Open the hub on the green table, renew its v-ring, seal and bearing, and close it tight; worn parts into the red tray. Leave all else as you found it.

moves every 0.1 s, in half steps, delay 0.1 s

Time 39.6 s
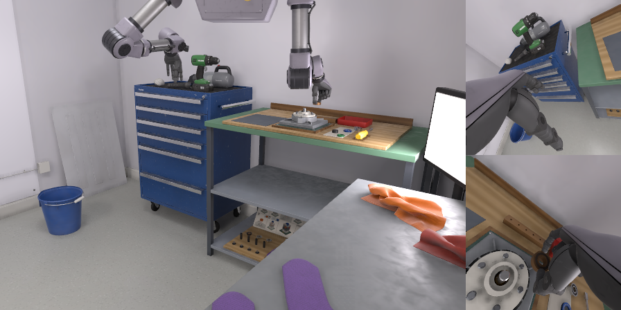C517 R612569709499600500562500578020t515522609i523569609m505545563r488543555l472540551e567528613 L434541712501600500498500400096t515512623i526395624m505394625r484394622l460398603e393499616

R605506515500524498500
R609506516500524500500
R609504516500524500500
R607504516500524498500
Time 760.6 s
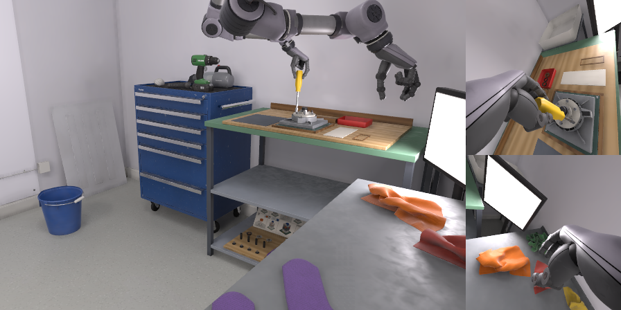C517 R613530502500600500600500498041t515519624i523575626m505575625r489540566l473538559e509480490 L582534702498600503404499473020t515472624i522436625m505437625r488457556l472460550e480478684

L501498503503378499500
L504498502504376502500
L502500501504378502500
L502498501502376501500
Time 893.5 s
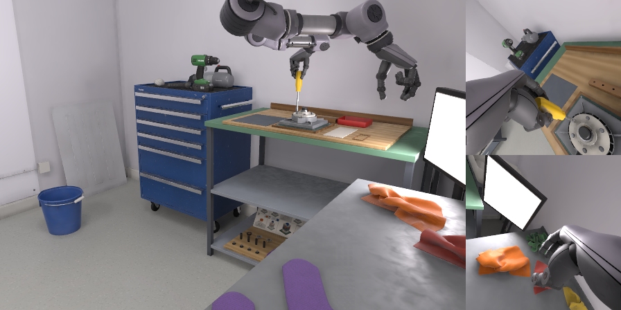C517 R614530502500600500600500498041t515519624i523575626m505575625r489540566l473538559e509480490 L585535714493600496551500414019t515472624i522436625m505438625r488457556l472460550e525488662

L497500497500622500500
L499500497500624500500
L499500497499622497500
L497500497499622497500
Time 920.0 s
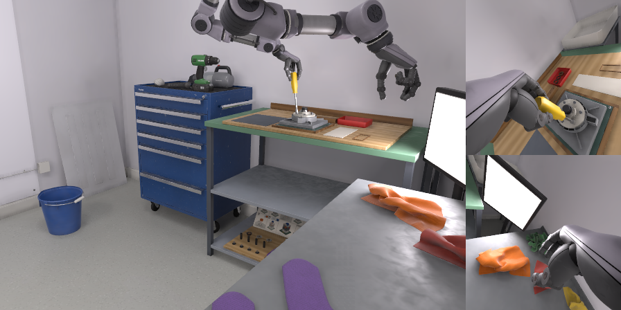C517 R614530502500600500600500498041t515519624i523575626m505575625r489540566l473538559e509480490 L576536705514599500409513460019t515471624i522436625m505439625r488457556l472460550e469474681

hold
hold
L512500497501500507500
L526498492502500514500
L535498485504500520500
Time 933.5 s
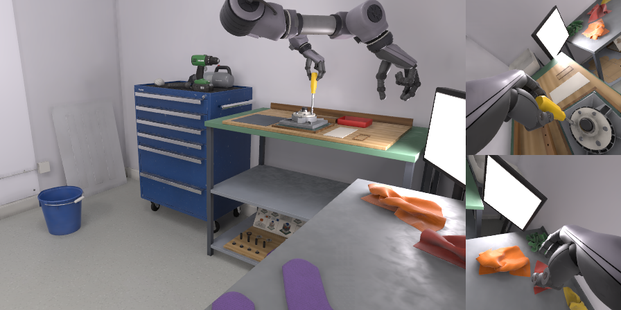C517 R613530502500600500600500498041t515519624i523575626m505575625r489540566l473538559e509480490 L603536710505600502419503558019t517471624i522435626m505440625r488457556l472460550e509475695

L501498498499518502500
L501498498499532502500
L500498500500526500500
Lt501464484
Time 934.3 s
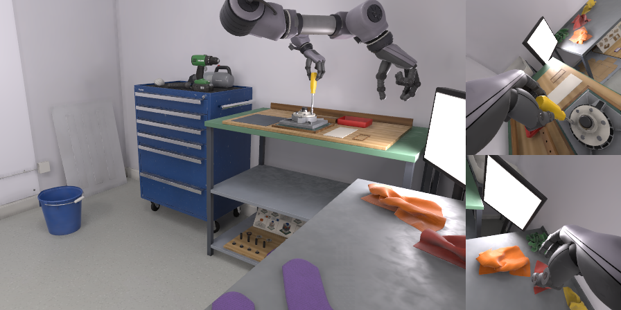C517 R614530502500600500600500498041t515519624i523575626m505575625r489540566l473538559e509480490 L602536710504600501428502570019t519471625i522435626m505441625r488457556l472460550e513474695

L499498497500450500500
L501498498500480500500
hold
L498500499500500500500
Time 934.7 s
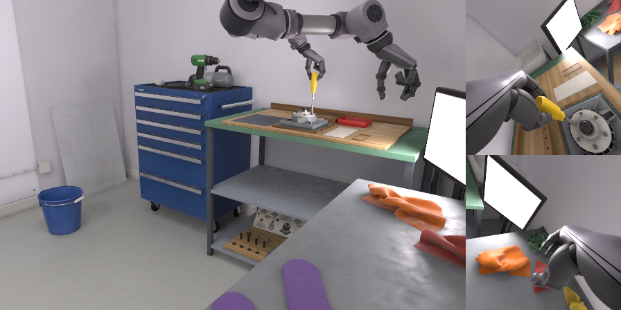C517 R614530502500600500600500498041t515519624i523575626m505575625r489540566l473538559e509480490 L603536710503600503410502543019t513471624i522435626m505439625r488457556l472460550e506477693

hold
L499498502500494500500
L500496500500490500500
L500496500500502500500
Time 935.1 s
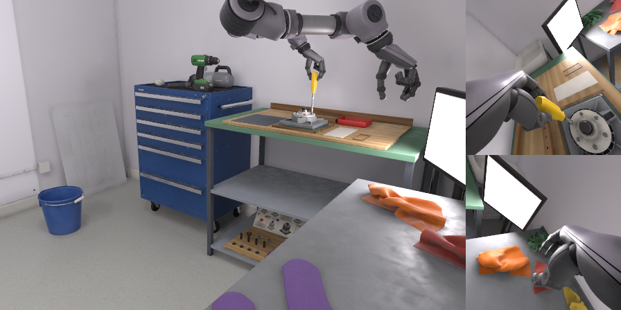C517 R614530502500600500600500498041t515519624i523575626m505575625r489540566l473538559e509480490 L603536710503600503409502542019t513471624i522435626m505439625r488457556l472460550e505477693

L502496501500514500500
L501496503500510500500
L500496500500498500500
hold
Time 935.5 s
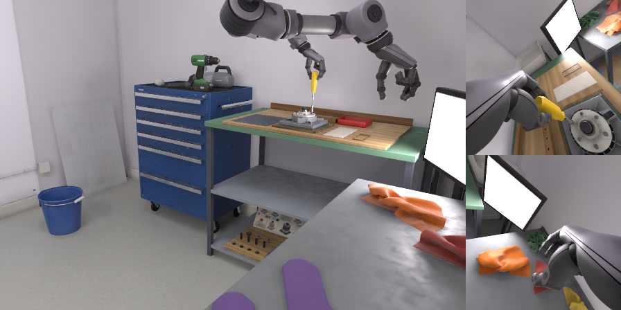C517 R614530502500600500600500498041t515519624i523575626m505575625r489540566l473538559e509480490 L603535710504600503411502545019t513471624i522435626m505439625r488457556l472460550e506476693

hold
L500500500t507465485
Lm500512494
hold
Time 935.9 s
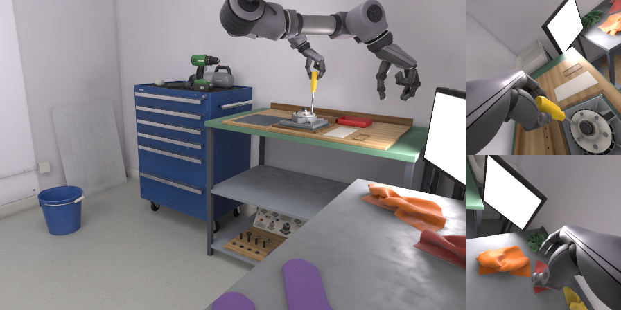C517 R614530502500600500600500498041t515519624i523575626m505575625r489540566l473538559e509480490 L603535710504600503410502543019t513471624i522435626m505439625r488457556l472460550e505476693

hold
hold
hold
R499486537500490500500 L500478500
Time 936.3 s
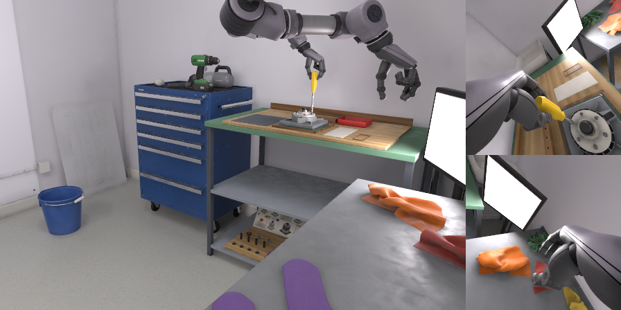C517 R613530502500600500600500498041t515519624i523575626m505575625r489540566l473538559e509480490 L603535710504600503410502543019t514471624i522435626m505439625r488457556l472460550e505476693

R498472574500480500500t500496500i500504500m500504500 L500458500
R499464594500476500500t500495500i501505500m500505500 L497446501
R499464590500476500500 L493450492499494502500
R499464590502476501500m500502500 L476452471497466503500
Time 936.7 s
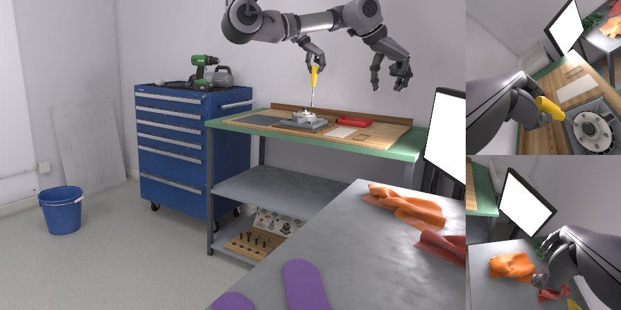C517 R613525517500600499599500512049t515515624i523579626m505579625r489540566l473538559e509485500 L602527710504600503410502543019t514471624i522435626m505439625r488457556l472460550e503474697

R497466589502476501500 L460454452497436503500
R498466587500476500500 L450456436495422502500t507465485
R499468581500478500500 L454458438495424502500
R500478553500486500500 L470472460497450501500
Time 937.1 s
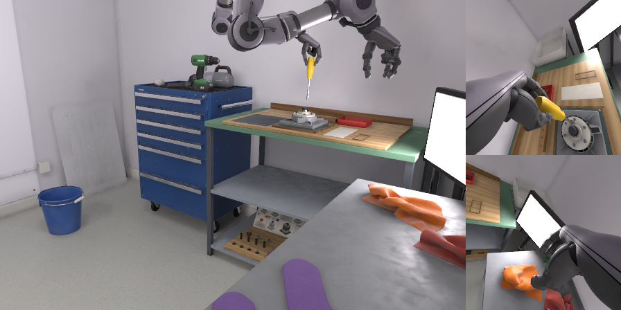C517 R613517536500600500596500529051t515514624i523580626m505580625r489540566l473538559e512491523 L593517699501600501400501499019t515471624i522435626m505439625r488457556l472460550e490474694

R500492520 L488490484
L498498499499496502500
hold
hold
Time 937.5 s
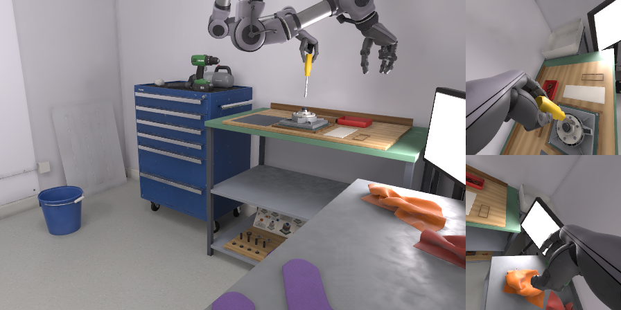C517 R613516540500600500594500533051t515514624i523580626m505580625r489540566l473538559e514492533 L591514696500600500401500483019t515471624i522435626m505439625r488457556l472460550e486478686

hold
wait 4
B502502499
B508510500
R500500500 B517520501
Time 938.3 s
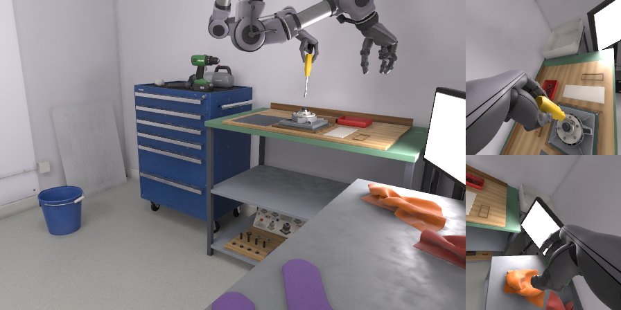C517 R613516540500600500594500533051t515514624i523580626m505580625r489540566l473538559e514492533 L591515696500600500401500483019t515471624i522435626m505439625r488457556l472460550e487478687

B526531501
B534539501
B539545502
B540547502
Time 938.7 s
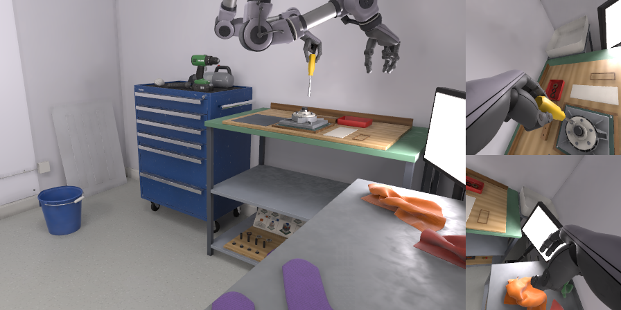C517 R621516554500600500594500533051t515514624i523580626m505580625r489540566l473538559e522492546 L599515709500600500401500483019t515471624i522435626m505439625r488457556l472460550e494478700

B541548502
B538544502
B533538502
B526531501
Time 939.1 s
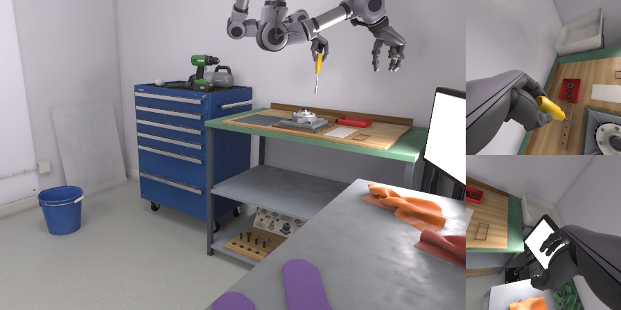C517 R635516577500600500594500534051t515514624i523580626m505580625r489540566l473538559e536492568 L612514733500600500402500483019t515471624i522435626m505439625r488457556l472460550e508478722

B518521501
B509510501
hold
hold
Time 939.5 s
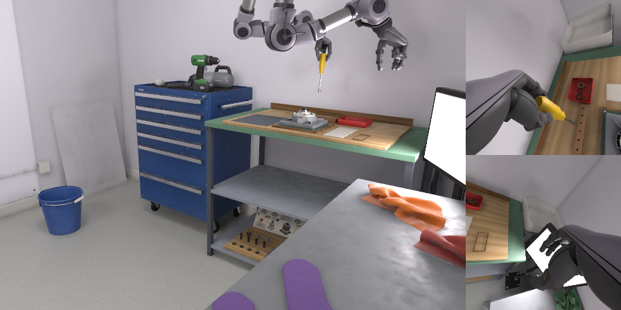C517 R642516589500600500594500534051t515514624i523580626m505580625r489540566l473538559e543492580 L618514744500600500402500482019t515471624i522435626m505439625r488457556l472460550e514478733

hold
hold
hold
L515504458500512480500
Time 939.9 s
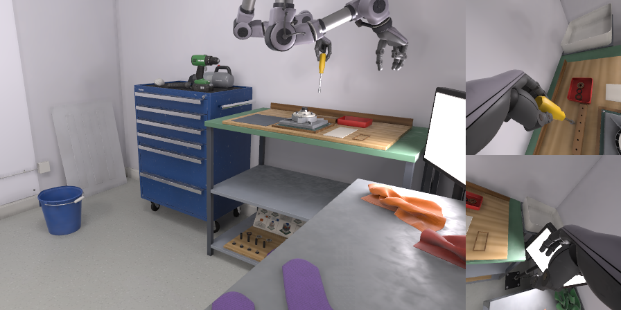C517 R642516588500600500594500534051t515514624i523580626m505580625r489540566l473538559e543492579 L618515743500600500402500482019t515471624i522435626m505439625r488457556l472460550e514478733

L529508419502522463500
L534514397500526456500
L537510400501526454500
L536512404501526454500
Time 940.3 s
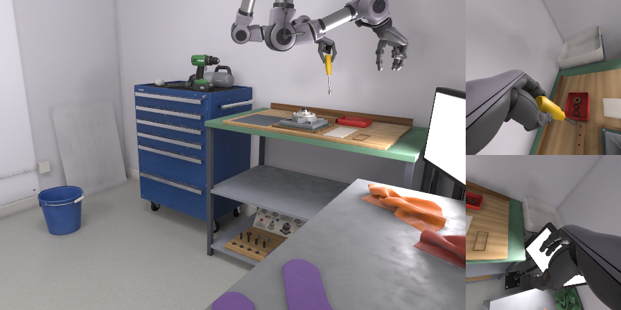C517 R642516588500600500594500534051t515514624i523580626m505580625r489540566l473538559e543492579 L624516730521598499402520495019t515471624i522435626m505439625r488457556l472460550e511485717

R500500504503498497500 L536514402499528453500
R508502530519492487500 L538514403499528453500
R513506557535484477500 L537514405499528453500
R516508569545478470500 L536516402499528453500
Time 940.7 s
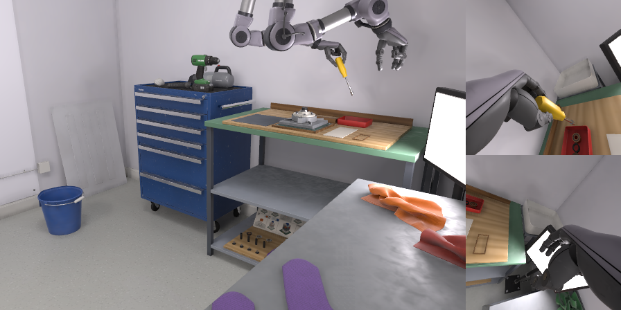C517 R642516591504600505593494536051t515514624i523580626m505580625r489540566l473538559e542492578 L633518709551586493415551514019t515471624i522435626m505439625r488457556l472460550e510489696

R517510574547478469500 L537514407499526455500
R516508569545480470500 L537512411500526458500
R517508567545480470500 L536512413499526460500
R519510568546478468500 L538514409500528458500
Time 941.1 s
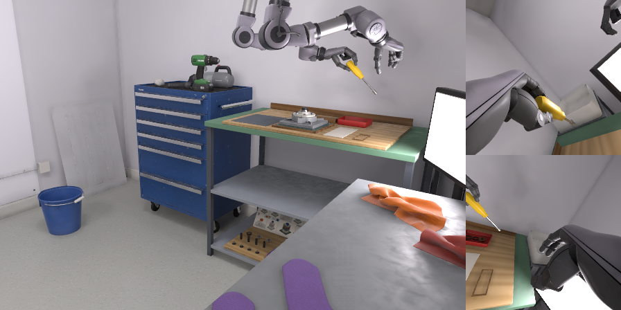C517 R647517607521590537582463543051t515514624i523580626m505580625r489540566l473538559e537491573 L642521688573566482439574528019t515471624i522435626m505439625r488457556l472460550e515491691

R520512571547478469500 L540512408499528455500
R521512574547478469500 L543512407499530453500
R522512572547480471500 L541512411499530453500
R523512570547480471500 L530506435498522466500
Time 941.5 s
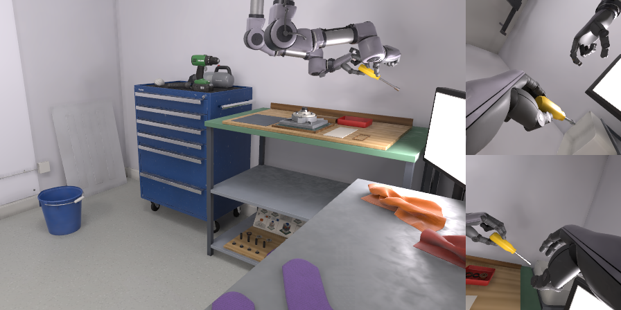C517 R651519624530567567564433538051t515514624i523580626m505580625r489540566l473538559e543491568 L650523668585541468472588538019t515471624i522435626m505439625r488457556l472460550e530493691

R525510571547478469500 L515500472
R517504554536484475500 L502500496499504497500
R509498524
R502500505505498498500 L498500499500502500500
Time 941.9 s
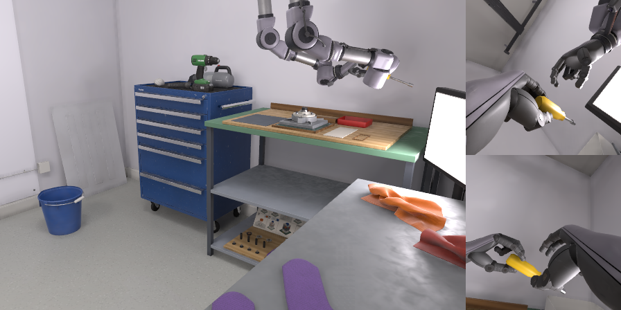C517 R655520638531537588544413522051t515514624i523580626m505580625r489540566l473538559e561492572 L655524659587528460489591539019t515471624i522435626m505439625r488457556l472460550e542492690

hold
R502500501
hold
hold
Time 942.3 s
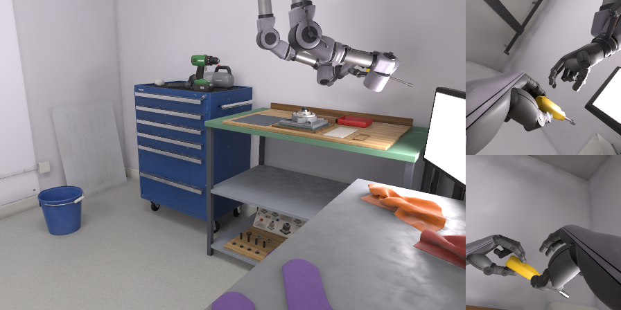C517 R655520639530535589543412520051t515514624i523580626m505580625r489540566l473538559e563492573 L654524659587528459489591539019t515471624i522435626m505439625r488457556l472460550e542492690

hold
R503502503
R509508524
R516516547
R520520558
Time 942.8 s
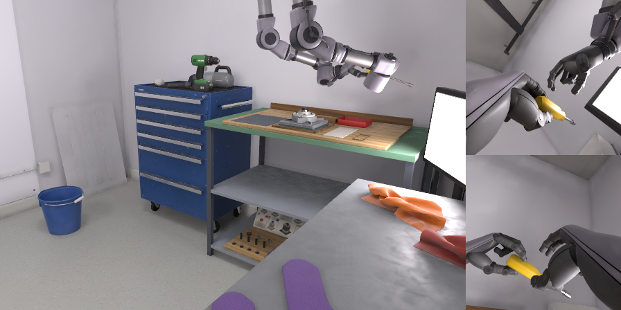C517 R657521642530535589543412520051t515514624i523580626m505580625r489540566l473538559e564492574 L654524659587528459489591539019t515471624i522435626m505439625r488457556l472460550e542492690

R520520556
R516518547 L500500500
R511514534
R505508518
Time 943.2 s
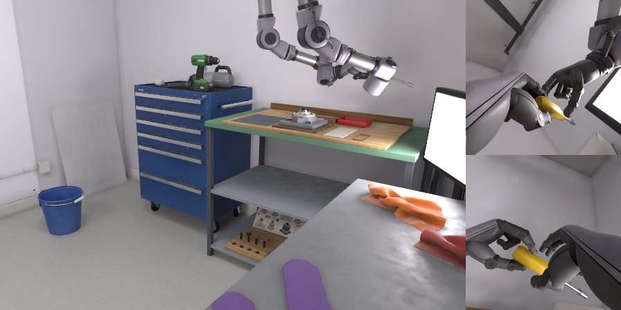C517 R660525653530534589543412520051t515514624i523580626m505580625r489540566l473538559e572490583 L654524659587528459489591539019t515471624i522435626m505439625r488457556l472460550e542492690

hold
hold
R501502498t500502500i500498500m500498500
Rt500506500i500495500m500495500 Lm500511495
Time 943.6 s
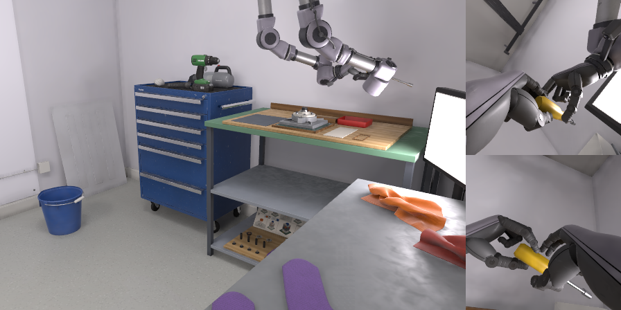C517 R661526655530535589543412520051t515514624i523580626m505580625r489540566l473538559e574490585 L654524659587528459489591539019t515471624i522435626m505439625r488457556l472460550e542492690

R500502500i500495500m500495500
Rt500505500i499494500m500495500
R500500500t500504500i499494500m500495500
Rt500504500i499494500m500495500
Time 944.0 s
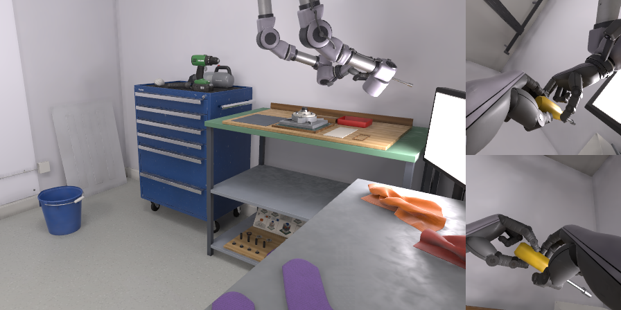C517 R661526655530535589543412520039t515520625i523573626m505574625r489540566l473538559e574490585 L654524659587528459489591539019t515471624i522435626m505439625r488457556l472460550e542492690

Rt500504500i499494500m500495500
Rt500504500i499494500m500495500
Rt500505500i499494500m500495500
Rt500505500i500498500m500495500
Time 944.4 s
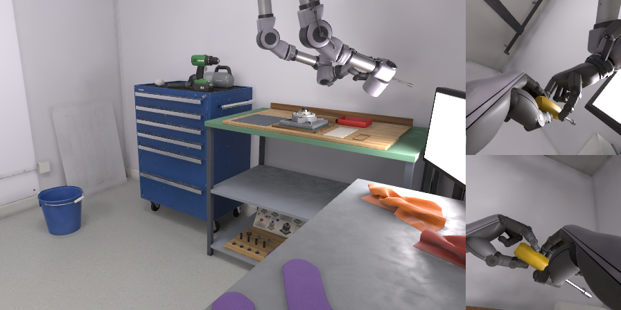C517 R661526655530535589543412520027t515524625i522566626m505567625r489540566l473538559e574490585 L654524659587528459489591539019t515471624i522435626m505439625r488457556l472460550e542492690

Rt500500499i500499499m500494500
Rt501515496i499490497m500493497r500500499l500500499
Rt503530489i499482494m500487493r500500497l500500497
Rt505541482i498477492m500482491
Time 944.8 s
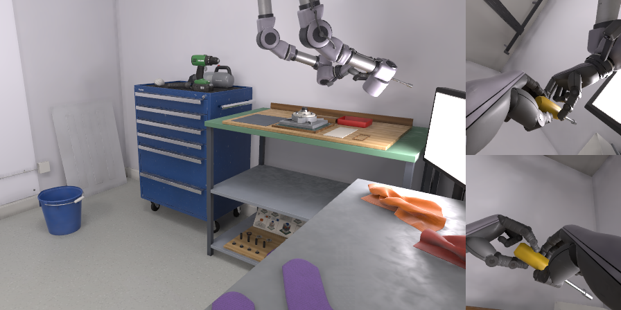C517 R661526655530535589543412520024t515526624i522564625m505564625r489540565l473538559e574490585 L654524659587528459489591539019t515471624i522435626m505439625r488457556l472460550e542492690

Rr500500497l500500497
Rr500500497l500500498
Ri498478491m500482491l500500498 Lt504473490i498520492m500508497
Rr500500497l500500498 Lt501490498i500507498m500503499
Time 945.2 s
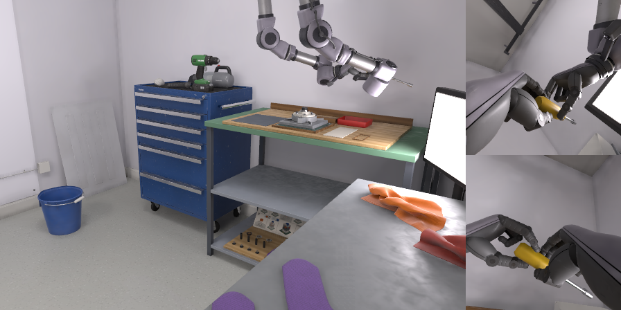C517 R661526655530535589543412520022t514527624i522564626m505564625r489540561l473538555e574490585 L654524659587528459489591539019t515471624i522435625m505439625r488457556l472460550e542492690

Lt500501500i500499500m500499500
Rr500501497l500501498
Li500499500m500499500
Lt500500499i500499500m500499500
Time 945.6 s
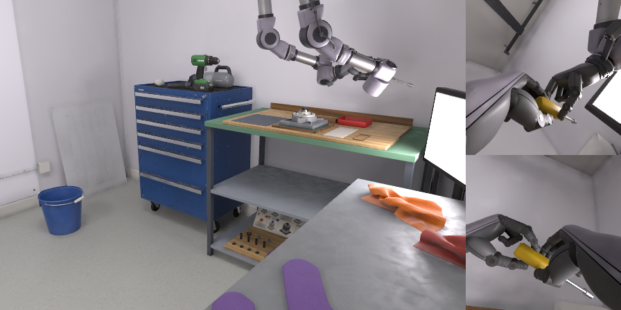C517 R661526655530535589543412520022t514527624i522564626m505564625r488541558l473538553e574490585 L654524659587528459489591539023t515474625i522434626m505438625r488457556l472460550e542492690

Rm500483492r500501498l500501499 Lt500502500i500497500m500497500
Lt500505500i501494500m500493500r500501503l500501502
Lt501508500i501492500m500490500r500501505l500501504
Rr500501500l500501499 Lt501508500i501491500m500489500r500501505l500501504
Lt500508500i501491500m500489500r500501506l500501505
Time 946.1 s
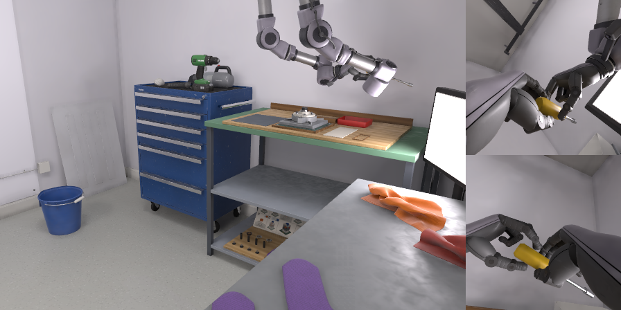C517 R661526655530535589543412520022t514527624i522564625m505564625r488542556l472539552e574490585 L654524659587528459489591539035t515479625i523428626m505431625r488458559l472461553e542492690

Lr500501505l500501504
Li500498500r500501504l500501504
hold
hold
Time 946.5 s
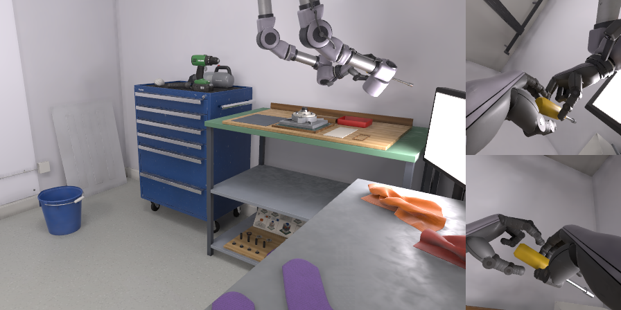C517 R661526655530535589543412520022t514527624i522564625m505564625r488543556l472540551e574490585 L654524659587528459489591539052t515487625i524419626m505420625r489460565l473462558e542492690

hold
L496500498504506500500
L493500497509512500500
hold
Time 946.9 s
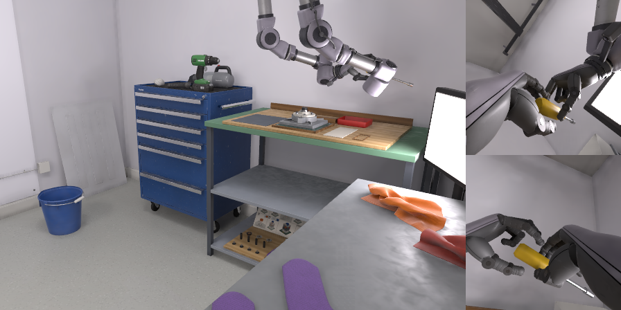C517 R661526655530535589543412520022t514527624i522564625m505564625r488543556l472540551e574490585 L654524659586529457490591541052t515487625i524420626m505420625r489460566l473462559e542492690

L498500499
hold
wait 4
L498500499
hold
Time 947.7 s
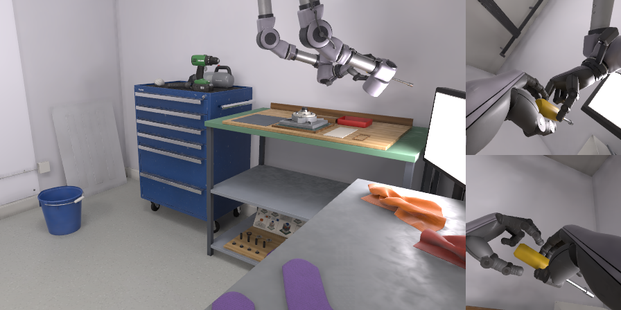C517 R661526655530535589543412520022t514527624i522564625m505564625r488543556l472540551e574490585 L653524659585529456491590543052t515487625i524420626m505420625r489460566l473462559e542492691

Rt507539482
hold
hold
Lt500495500i500504500m500504500
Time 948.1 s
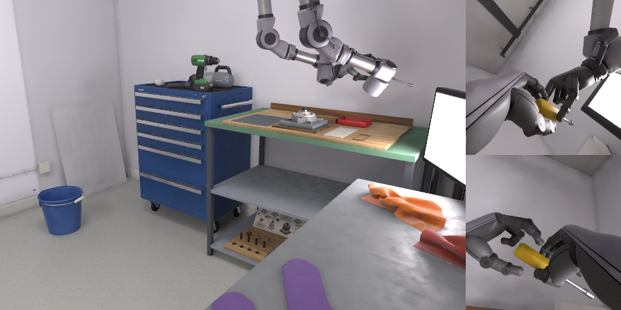C517 R661526655530535589543412520022t515527624i522564625m505564625r488543556l472540551e574490585 L653524659585529456491590543052t515487625i524420626m505420625r489460566l473462559e542492691

L503500499t500494500i500505500m500505500
Li500505500m500505500
Lt500495500i499506500m500505500
Lt500496500i499506500m500505500
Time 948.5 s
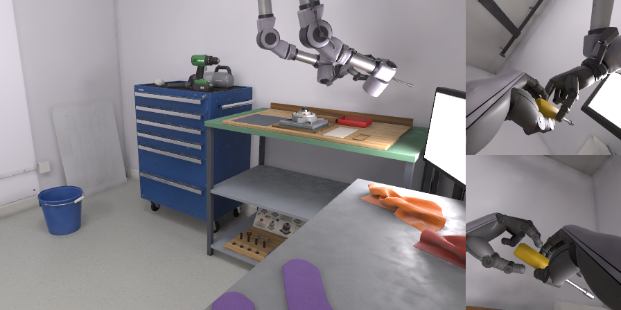C517 R661526655530535589543412520022t515527624i522564625m505564625r488543556l472540551e574490585 L653524659585529456491590543041t515481625i523425626m505425625r489460566l473462559e542492691

Lt500496500i499506500m500505500
Lt500496500i499507500m500505500
Lt500495500i499506500m500505500
Lt500495500i499507500m500505500
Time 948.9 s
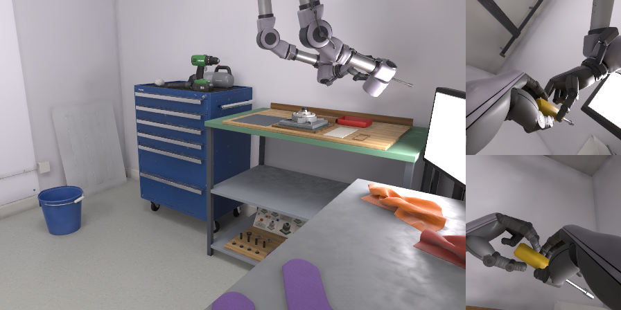C517 R661526655530535589543412520022t515527624i522564625m505564625r488543556l472540551e574490585 L653524659585529456491590543029t515476625i522433626m505432625r489460566l473462559e542492691

Lt500499500i499507500m500505500
Lt501492498i500505498m500504498
Lt502475492i499511495m500510495r500500498l500500498
Lt504462484i499517492m500515492r500500497
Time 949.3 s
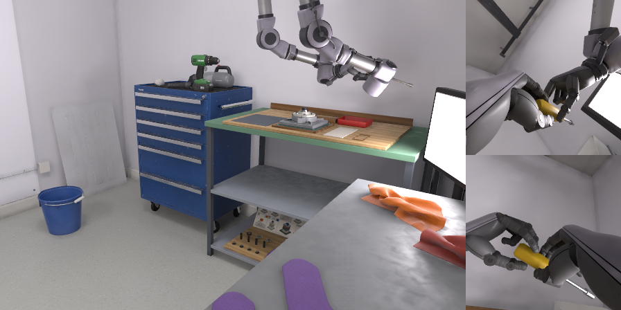C517 R661526655530535589543412520022t515527624i522564625m505564625r488543556l472540551e574490585 L653524659585529456491590543024t515475625i522437626m505435625r489460566l473462559e542492691

Lt505460482i498520492m500518492r500500497l500500497
Li498521492r500500497
Lr500500497l500500498
Lr500500497l500500498
